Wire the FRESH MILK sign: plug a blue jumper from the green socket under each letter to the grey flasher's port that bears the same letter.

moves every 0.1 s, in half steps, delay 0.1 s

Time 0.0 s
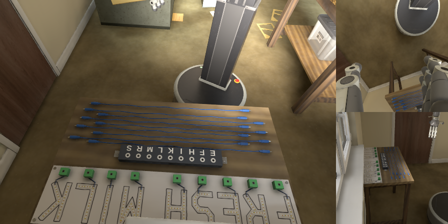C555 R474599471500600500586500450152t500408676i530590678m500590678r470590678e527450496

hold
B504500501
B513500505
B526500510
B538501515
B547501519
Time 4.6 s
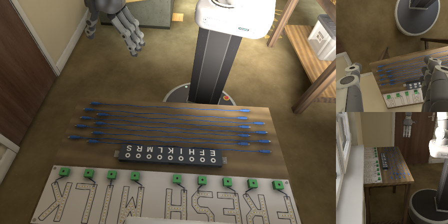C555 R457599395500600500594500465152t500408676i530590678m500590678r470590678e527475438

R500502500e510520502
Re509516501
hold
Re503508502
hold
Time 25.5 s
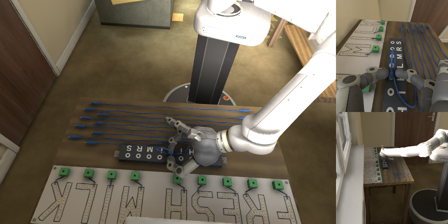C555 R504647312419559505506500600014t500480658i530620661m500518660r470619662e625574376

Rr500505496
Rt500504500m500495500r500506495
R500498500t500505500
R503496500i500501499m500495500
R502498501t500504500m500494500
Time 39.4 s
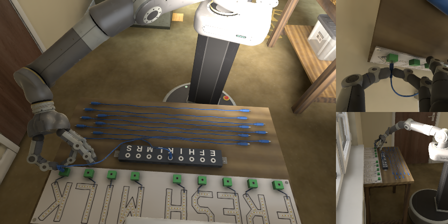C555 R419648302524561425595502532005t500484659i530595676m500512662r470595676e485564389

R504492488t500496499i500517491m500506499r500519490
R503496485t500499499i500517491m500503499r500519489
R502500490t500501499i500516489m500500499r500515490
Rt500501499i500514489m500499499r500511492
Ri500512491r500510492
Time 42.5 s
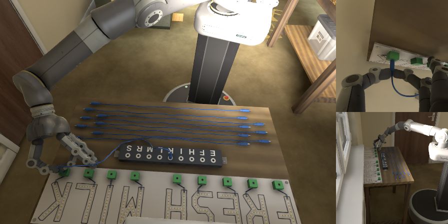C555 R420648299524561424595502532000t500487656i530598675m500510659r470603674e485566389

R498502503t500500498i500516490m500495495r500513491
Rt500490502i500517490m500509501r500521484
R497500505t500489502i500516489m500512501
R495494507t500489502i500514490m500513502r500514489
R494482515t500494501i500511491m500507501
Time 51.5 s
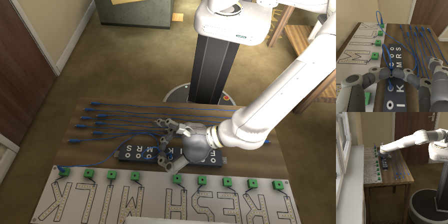C555 R497644313421561504507502600002t500485659i530593677m500510662r470593677e614553370

Rt500513491i500498501m500479486r500498501
Ri500503499r500503499
hold
Ri500504498r500504498
R500504500
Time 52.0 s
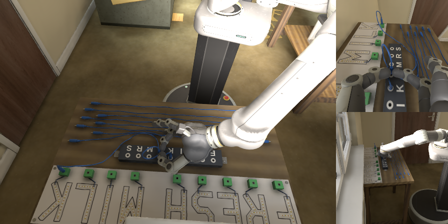C555 R497644313421561504506502600002t500485659i530592677m500510662r470591678e614552370

R500510500e504516498
R498514499e506520499
R500512500i500501500r500502499e506522499
R499510502e504516501
R500510500t500515491m500477485e506514502
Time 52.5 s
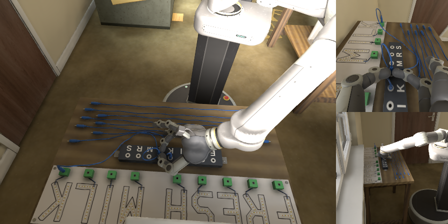C555 R497646313421561504506502600002t500485659i530594676m500511662r470594676e615557370

R500510500t500517489m500473481e506516502
R500512500t500519487m500470478e506516502
R497510500t500521485m500467474e506516502
Rt500523483m500465471e506514502
R500506500t500525481m500462467
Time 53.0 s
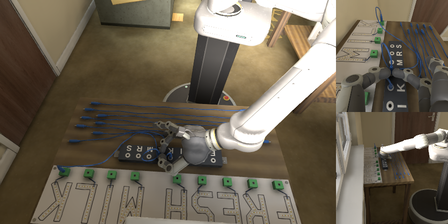C555 R497648313421561504506502600002t500485659i530594676m500511662r470594676e617561370

R498508499e504516501
R497508500e508520503
R500508500e506520502
R499510502e503520500
R497510500e501520498
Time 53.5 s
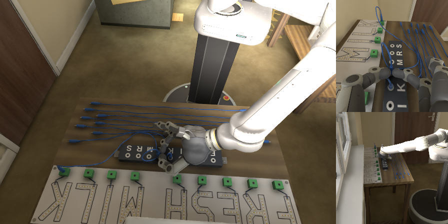C555 R497648313421561504506502600002t500485659i530594676m500511662r470594676e618564370

Re503512502
hold
R499510502
R497510500503500500500
hold
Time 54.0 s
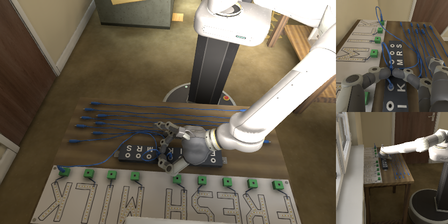C555 R497648313421561504506501600002t500485659i530594676m500510662r470594676e619566371

hold
R499510502
R499512502e503518500
Re506524502
R499514502
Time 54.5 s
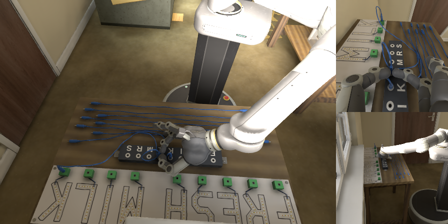C555 R497648313421561504506501600002t500485659i530594676m500510662r470594676e619567371

Re503518502
R499514502
hold
hold
hold
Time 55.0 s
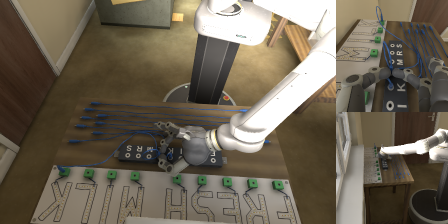C555 R498648313420561504506501600002t500485659i530594676m500510662r470594676e620570372

hold
R499508502t500523483i500503499m500465472r500503499
R499502502t500513490i500515492m500480484r500513493
Rt500500497i500521488m500499496r500525485
R496498502t500496499i500521487m500507498r500521487
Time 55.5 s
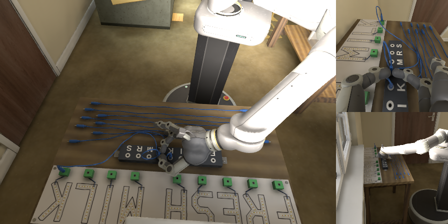C555 R498648313421561504506501600003t500484659i530606671m500510661r470606670e620569372

R494494501t500495499i500517488m500508499r500515490
R494486501i500511491m500508500r500510492
R490490500m500503501
R487496498t500499500
R490500498i500504497
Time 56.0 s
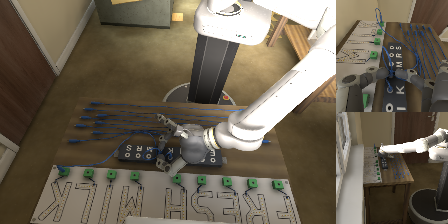C555 R496646313421561505506501600015t500480658i530622660m500518660r470624658e619568371

hold
Rt500501500i500503497
Ri500501499
Rt500504500m500495500
R502498501t500505500
Rm500495500
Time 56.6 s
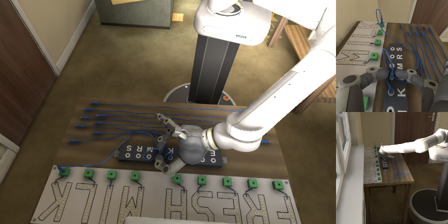C555 R495646313421561505506501600011t500482658i530625657m500516660r470624657e618568371

R500500500t500504500m500495500
R500504500t500504500m500495500
Rt500503498i500499501m500493496r500499501
R500506500t500511492i500494505m500480486r500494505
R499508502t500520485i500493506m500468474r500493506
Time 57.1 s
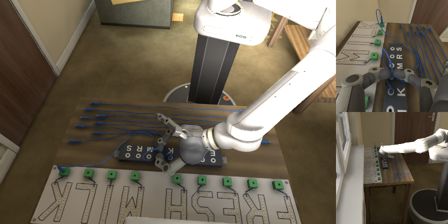C555 R495646313421561504506501600003t500485658i530624657m500511660r470624657e619568371

R499510502t500522484i500493506m500465472r500492506
R500512500t500521486i500492506m500466474r500492506
R498514499i500492506m500467475r500492506
R498518499t500520487i500492506r500492505
R500520500i500492505r500492505
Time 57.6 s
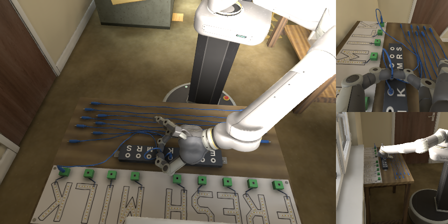C555 R495647313421561504506501600000t500487655i530613666m500510658r470612667e618569370

R500522500i500492505r500492505
R500524500i500493504r500492505
Ri500492504r500492505
Rr500492504
Ri500494503
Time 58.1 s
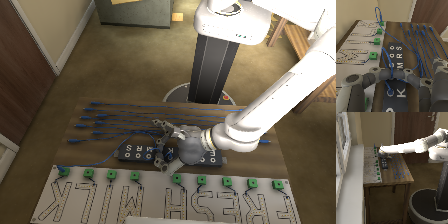C555 R494648313421561504506501600000t500487655i530601673m500510658r470600674e618569370

Ri500495502
Rm500467476r500498501
R503510500t500513492i500505497m500476484r500506497
R503504500t500500499i500517491m500495496r500517490
R501502498t500490503i500523486m500510502
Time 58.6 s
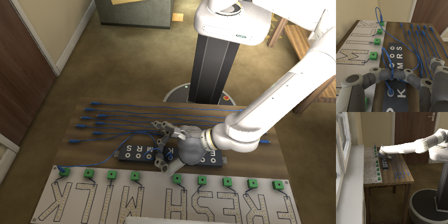C555 R494648313421561505506501600000t500487656i530599674m500510658r470599675e618569370

R501500498t500488503i500521486m500512502r500519487
R503498500t500488503i500514489m500513502r500516488
R507494500t500494501m500507501r500511492
R517486500t500498500m500502500r500506495
R526476498t500501499i500503497m500499500
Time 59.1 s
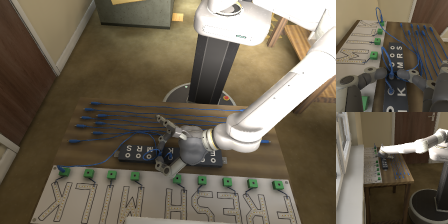C555 R495647313421561504506501600024t500475658i530622659m500523660r470623659e619569371

R530462499t500501500i500504496
R532450500r500503497
R528450498
R514454500i500503497
R479458505501500498500
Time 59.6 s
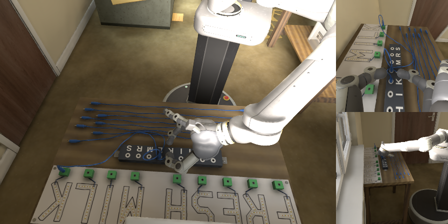C555 R504635312421561504506501600023t500476658i530622660m500522660r470622660e625561376

R443460511502500497500r500504496
R407468518503498492500
R383478523504498491500i500503497
R371488527506498492500r500503497
R370496526505498493500
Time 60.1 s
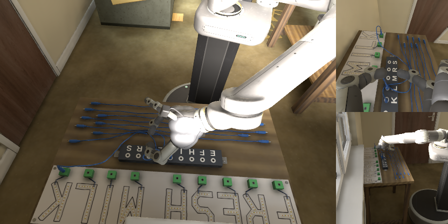C555 R485627316424565505505498600023t500476658i530621661m500522660r470622659e612550369

R370502526503498492500i500503497r500503497
R370508526504496491500r500503497
R370516526504496491500
R371524524504498491500i500503497e367484480
R376540523507498490500r500503497e361498485
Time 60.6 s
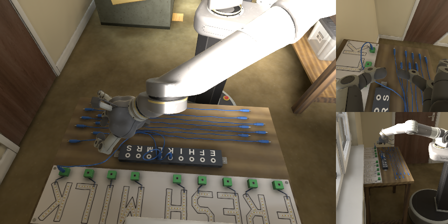C555 R445629324430571508503492600023t500476658i530619662m500522660r470621661e572541358

R385554521508496489500i500503497e366516492
R408574516505496489500i500503497
R436588511504498491500r500503497
R469580505502498494500
R492562501r500503497
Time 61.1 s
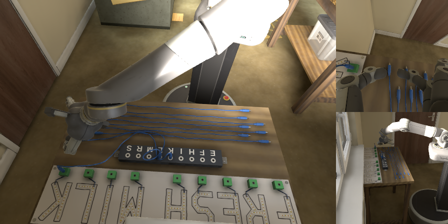C555 R420647330437577512500485599023t500476658i530616665m500522660r470619662e544551356

R501534498i500506495r500503497
Rr500506494
hold
Ri500505496
R503502500t500504500i500507494m500496500
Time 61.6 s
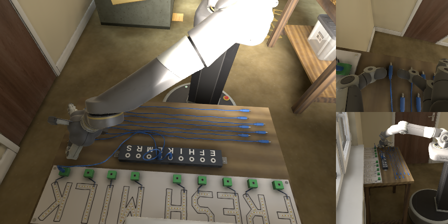C555 R419654330437577511499485599023t500476658i530618663m500522660r470618662e543554355

R502510501t500505500m500495500
R503520502m500495500
R502520501t500504500m500495500
R500516500t500503500m500495500
R500510500t500503500m500495500
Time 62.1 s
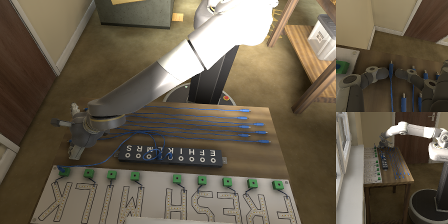C555 R420657330437577511499485599012t500481658i530625657m500516660r470619662e543557355

R500506500t500504499m500495500
R503504500t500504500m500495500
R502506501t500504500m500495500
Rt500499500m500499500
Rt500507495i500498502m500486491r500504497
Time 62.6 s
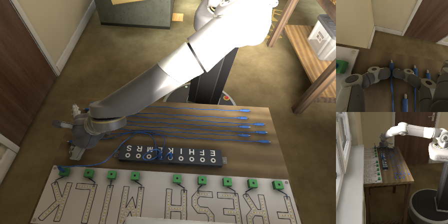C555 R420658330437577511499486599003t500485658i530625657m500511661r470619662e543557355

R499504502t500515489i500495505m500474480r500501500
R500498500t500522484i500491508m500466470r500496503
R500488500i500491507r500492506
R500478500t500522485i500492506m500466472r500491507
R500470500t500519487i500492506m500470477r500493505
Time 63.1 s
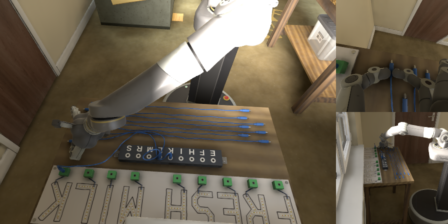C555 R420657330437577511499485599003t500484658i530616665m500511660r470612667e544555355

R500466500t500516489i500492505m500474482r500494504
R499466502t500513492i500492505m500479487r500495503
R499472502t500512493i500492505m500481488r500498501
R500486500i500492505
R500496500r500499500
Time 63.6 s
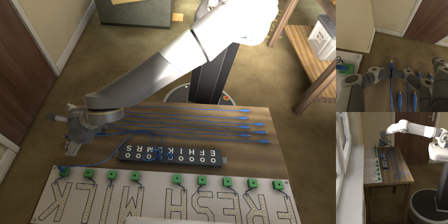C555 R420649330437577511499485599003t500484659i530605671m500510661r470604672e544551356

Ri500497501
Ri500500499r500497501
R500494500i500501499r500496502
R501470498498496499500i500497501r500496502
R504446498495490494500i500495502r500495502
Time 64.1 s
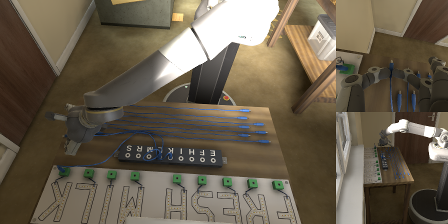C555 R420648330437577511499485599003t500484659i530600674m500510661r470602673e545550356

R506438499489478488500t500513491i500496502m500480486
R506440499486468485500t500515490i500497501m500476484r500497501e457378561
R508446496484464484500t500517488m500473480r500497501e445384574
R510454492485460482500t500520486m500470477e429394590
R510458490487456484500t500522484m500467473e423412595
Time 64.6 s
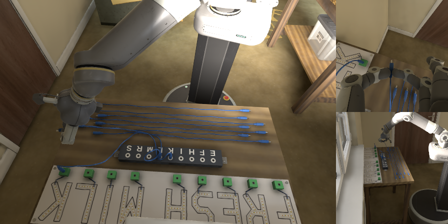C555 R422632328447584486472498596003t500484659i530595676m500510661r470595676e532518374

R510462490490454486500t500524482m500465470e427434590
R512468486491452489500e427452586
R513474485494448488500e430470578
R513476485497444490500
R513480482502444494500
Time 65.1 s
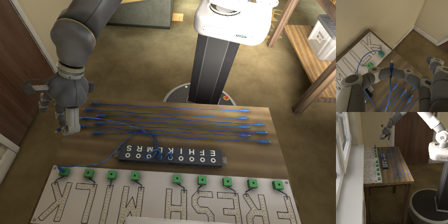C555 R426623324469587461432509573003t500485659i530595676m500511661r470595676e515506395

R514484480507444497500
R515490479512444504500
R514492480515446506500
R515496479520448509500
R513498478524450512500
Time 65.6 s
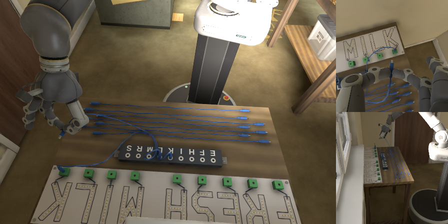C555 R430619318489591459404501528003t500485659i530595676m500511661r470595676e508510396

R515500479527454514500
R514500480529456518500
R515502479529456521500
R513504478531458522500
R513508478533460523500
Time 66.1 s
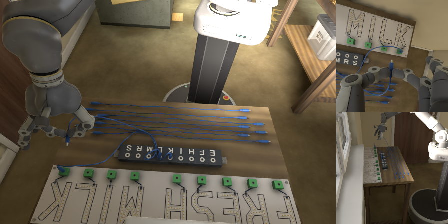C555 R434619313487597480403484482003t500485659i530595676m500511661r470595676e513517386

R512510479534462524500
R514510480536464525500
R514512480535464527500
R513514482535462527500
R512516484535462527500
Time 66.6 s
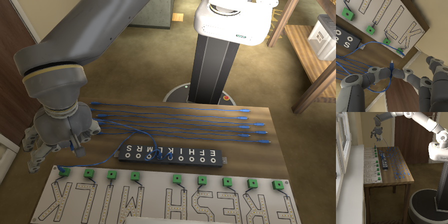C555 R437622308467594504423476442003t500485659i530595676m500511661r470595676e524525373

R510518482533464526500
R511520481532464527500
R512522484532462527500t500521484i500499501m500467473
R510524485532460527500t500523482m500465470
R508528486530460526500m500465471
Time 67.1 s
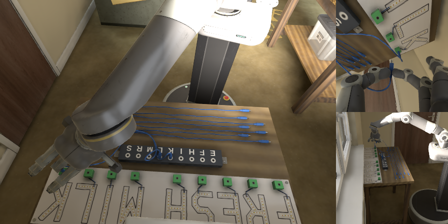C555 R439627304444581515452483414003t500485659i530595676m500510661r470595676e534532365

R509532487529460525500t500522483m500466472
R508540489527460524500t500523482m500465470
R506544487522464521500i500500499
R502552490512476514500
R500554493t500523484m500466473
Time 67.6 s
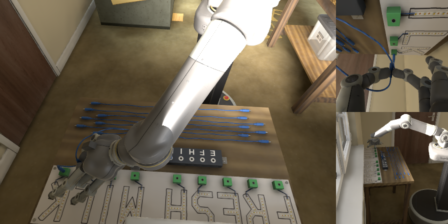C555 R440637299421561508492502400003t500485659i530593677m500510661r470595676e549543357

R500538497t500521486i500499501m500469476r500498501
R500514500500500500500t500518488i500495503m500473481r500493503
Rt500514491i500494503m500477485
Rt500513492i500498501m500479487r500497501
Ri500502499r500502499
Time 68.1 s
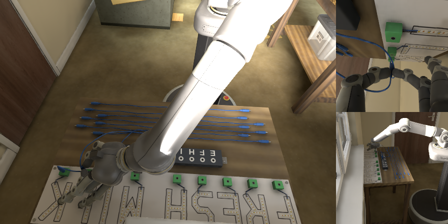C555 R440644299420560507494503400002t500485659i530589679m500510661r470589679e549547356

hold
Ri500504498r500504498
hold
R497502498500500507500
R493504495499500519500
R496508495499500519500t500514491m500478486r500501500
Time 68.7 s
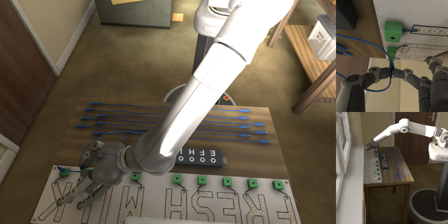C555 R439644298417555507494502400002t500485659i530594677m500510662r470593676e552551355

R500510497t500515490i500501500m500477484
R497510500m500478485
R499510502t500514491m500479486
R500508500
hold
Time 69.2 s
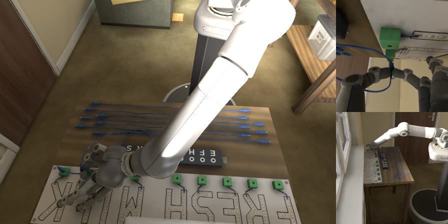C555 R439647298415552506494502400002t500485659i530595676m500510662r470594676e554555354

R500500500
hold
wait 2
R504500505
R507500507
R507500507
